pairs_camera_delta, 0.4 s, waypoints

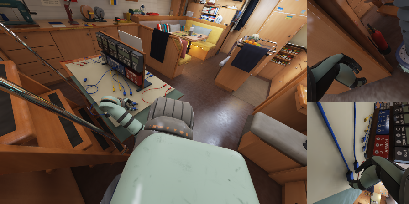R -135 35 675, 58 50 65, -13 -73 67, 13, tips 13 21 104, 13 57 105, 6 37 62. L -266 866 341, -11 68 72, 90 38 -22, 22, tips 12 -22 104, 18 -57 105, 4 -57 105. Base. Head -75 44. Camera 1380, 11 -69 -72

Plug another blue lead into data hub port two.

R: position x=+0 y=+10 z=+10 rotation rx=+0.0 ry=-0.2 rz=-0.2 thumb thumb_x=-1 thumb_y=+0 thumb_z=+0 index index_x=+0 index_y=+0 index_z=+0 middle middle_x=+0 middle_y=+0 middle_z=+0 | L: position x=+0 y=+0 z=+0 grip=+1 thumb thumb_x=+0 thumb_y=+0 thumb_z=+0 index index_x=+0 index_y=-1 index_z=+0 | base forward=+0 left=+0 turn_left=+0.0
